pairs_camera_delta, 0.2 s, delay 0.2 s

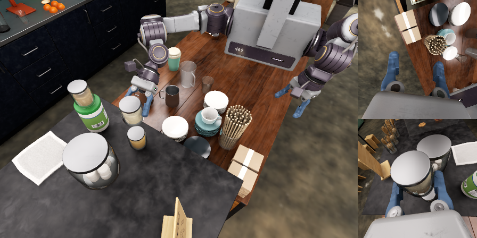R -135 -33 610, -40 91 -8, -90 -37 24, 64. L 350 -48 646, -21 59 78, -42 -78 47, 72. Base. Camera 1932, 3 -58 -81

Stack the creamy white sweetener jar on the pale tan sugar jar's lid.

R: position x=-83 y=-62 z=-30 rotation rx=-0.2 ry=+5.2 rz=+7.1 grip=-9 | L: position x=+0 y=+0 z=+0 | base forward=+0 left=+0 turn_left=+0.0
